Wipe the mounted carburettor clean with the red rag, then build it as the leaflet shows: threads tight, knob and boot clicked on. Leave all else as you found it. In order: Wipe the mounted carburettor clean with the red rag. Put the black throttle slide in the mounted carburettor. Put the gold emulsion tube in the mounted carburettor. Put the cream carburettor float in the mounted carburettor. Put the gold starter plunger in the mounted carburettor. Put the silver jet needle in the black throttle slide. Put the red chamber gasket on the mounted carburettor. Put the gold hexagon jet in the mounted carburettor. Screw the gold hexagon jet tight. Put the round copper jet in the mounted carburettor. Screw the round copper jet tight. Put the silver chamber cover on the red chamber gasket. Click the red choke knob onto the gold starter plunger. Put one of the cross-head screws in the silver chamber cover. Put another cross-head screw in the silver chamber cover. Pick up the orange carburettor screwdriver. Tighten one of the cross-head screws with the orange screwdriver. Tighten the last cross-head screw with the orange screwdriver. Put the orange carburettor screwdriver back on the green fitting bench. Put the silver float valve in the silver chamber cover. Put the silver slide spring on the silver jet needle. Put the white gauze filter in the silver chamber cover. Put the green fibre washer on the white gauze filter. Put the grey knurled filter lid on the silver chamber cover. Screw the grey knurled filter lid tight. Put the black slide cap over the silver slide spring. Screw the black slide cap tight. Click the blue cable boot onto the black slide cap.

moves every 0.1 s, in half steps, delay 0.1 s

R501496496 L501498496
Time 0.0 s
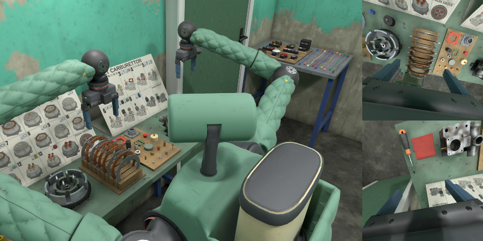C531 R508644601500600500439500421110e620629558 L433641477500600500561500579110e359606377

B498498500
B494493500
B489487500
B484480500
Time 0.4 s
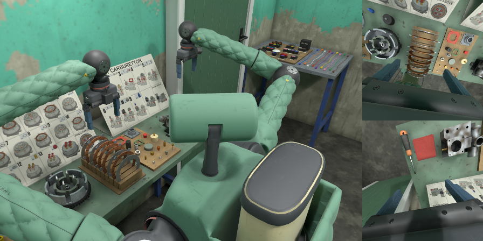C531 R511644601500600500439500421110e624629559 L437641478500600500561500579110e363606378

B478473500
L502496500 B473467501
B469462501
B466459500
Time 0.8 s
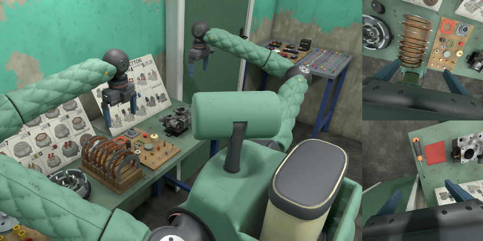C531 R529644606500600500439500421110e641630563 L455641482500600500561500579110e381606382

R497496496 B462455500
B459450500
B459450500
B457449500
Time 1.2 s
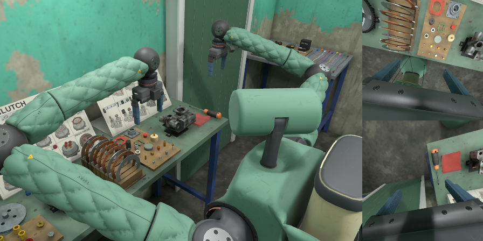C531 R555644612500600500439500421110e667629569 L481640488500600500561500579110e406606388

B456447500
B457448500
B460451500
B462453500
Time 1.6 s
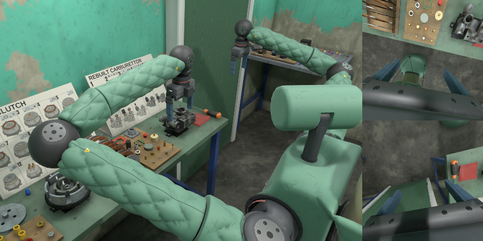C531 R583644618500600500439500420110e695629576 L509640494500600500561500580110e435606394

B463456500
B467461500
B471465500
B477472500
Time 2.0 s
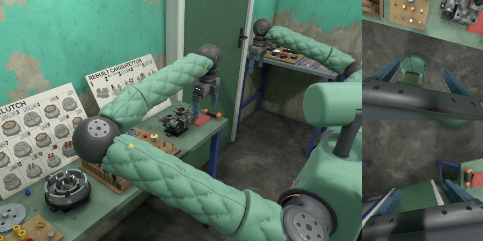C531 R605644623500600500439500420110e717629581 L531641499500600500561500580110e457606399

B482478500
B486483500
B492491500
hold
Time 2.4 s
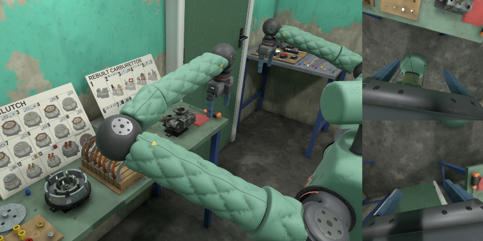C531 R614644625500600500439500420110e726628583 L540641502500600500561500580110e466606401

hold
L499498496
hold
hold
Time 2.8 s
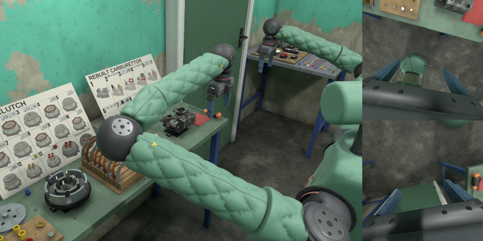C531 R614644625500600500439500420110e727629583 L540641501500600500561500580110e466606401

hold
hold
hold
R477502484500500500460e479492510 L474500503
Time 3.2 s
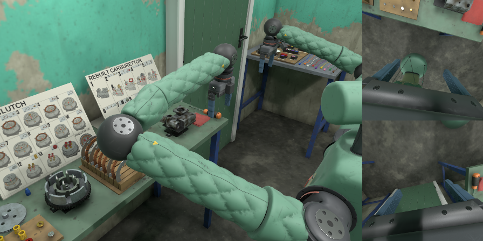C531 R614644625500600500439500420110e727629583 L540641502500600500561500580110e466606401

R452510472500500500460e464488516 L449502509
R430514462500500500460e453482521 L427504513
R419514457500500500464e448466517 L415504513
R414516452 L409504516
